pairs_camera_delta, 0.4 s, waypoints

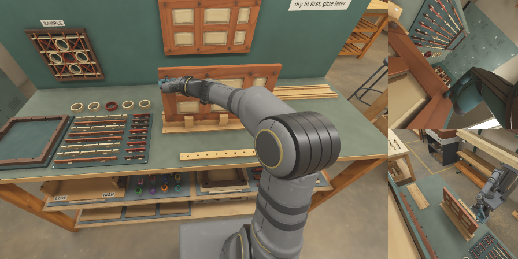R -103 -188 660, -30 -64 71, -94 34 -9, 0, tips 17 37 67, 15 38 104, 5 37 62. Base. Head -5 48. Camera 1494, 0 -67 -74

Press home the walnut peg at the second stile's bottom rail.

position x=+2 y=+6 z=-5 rotation rx=+0.2 ry=+0.4 rz=+0.4 thumb thumb_x=+0 thumb_y=+0 thumb_z=+0 index index_x=-1 index_y=+2 index_z=+1 middle middle_x=+0 middle_y=+0 middle_z=+0 | base forward=+0 left=+0 turn_left=+0.0 | head pan=-0.1 tilt=+0.0
